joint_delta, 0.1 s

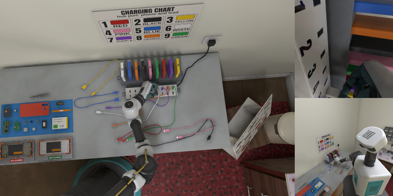R joints -21 52 64 -23 -56 54, 194 -770 884, -51 -68 -54, 76 -65 10, 0, tips 18 38 105, 20 47 106, 7 45 63, -10 42 57, -22 42 52. Torso joints 431. Base. Camera 48 -548 2091, 12 -11 -99, -72 -70 -1

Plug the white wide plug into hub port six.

R517484474482517501501t504522485i505481483m500500500r500501499l500500500 B500500500
